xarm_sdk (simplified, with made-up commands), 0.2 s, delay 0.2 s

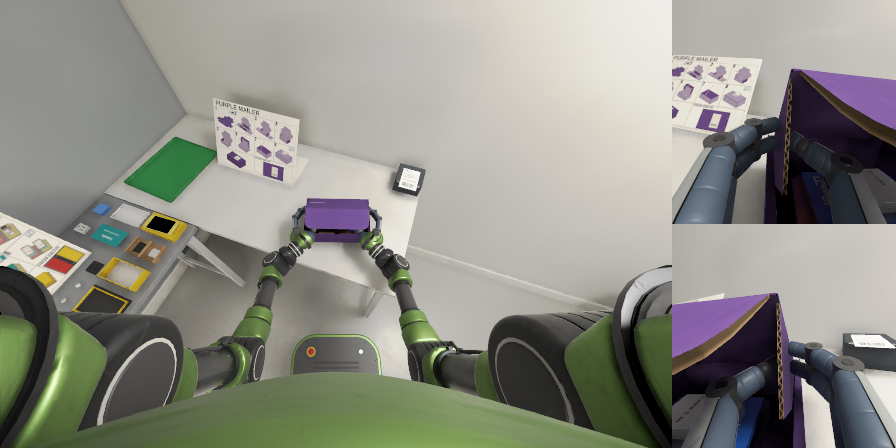R 601 -120 126, 99 8 10, 8 -100 0, 0, tips 0 -4 140, 12 11 145, -12 11 146. L 606 107 125, 99 -14 9, -14 -99 -1, 1, tips 0 5 141, 12 -12 145, -12 -13 146. Base. Head 0 60. Camera 98 0 906, 50 0 -87, 0 -100 0
right.set_servo_cartesian([600.7, -119.8, 125.7, 0.5, -84.5, -176.1])
right.set_gripper_position(0)
right.move_thumb(0.0, -4.2, 140.3)
right.move_index(11.5, 11.0, 144.9)
right.move_middle(-11.5, 11.3, 145.8)
left.set_servo_cartesian([606.4, 107.4, 125.4, -3.5, -84.6, 175.5])
left.set_gripper_position(4)
left.move_thumb(0.0, 5.2, 141.2)
left.move_index(11.5, -12.1, 145.4)
left.move_middle(-11.5, -13.0, 146.0)
base.move(0.0, 0.0, 0.0)
head.move(-0.1, 59.9)

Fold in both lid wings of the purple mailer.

right.set_servo_cartesian([601.2, -118.8, 124.2, 0.6, -84.7, -176.0])
right.move_thumb(0.0, 6.8, 134.4)
right.move_index(11.5, 0.0, 140.9)
right.move_middle(-11.5, -3.7, 139.1)
left.set_servo_cartesian([607.6, 107.3, 124.1, -3.8, -84.9, 175.6])
left.set_gripper_position(44)
left.move_thumb(0.0, 7.6, 140.9)
left.move_index(11.5, -14.3, 145.1)
left.move_middle(-11.5, -15.1, 145.7)
